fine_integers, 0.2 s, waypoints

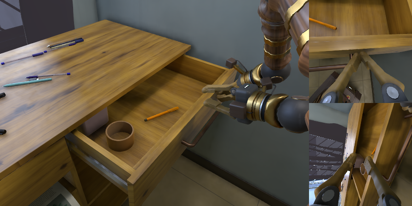R 428 224 177, 79 53 -32, -26 -19 -95, 22. L 552 111 74, 52 31 -79, 76 -59 27, 0. Camera -8 454 522, 77 -14 -62, -16 -99 3
42810,22372,17675,-17319,9133,-6639,2247,55185,11059,7379,-25920,-14029,-10030,0

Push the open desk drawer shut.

42960,22468,17566,-17339,9153,-6644,2247,59745,15566,7380,-25809,-14090,-10145,11
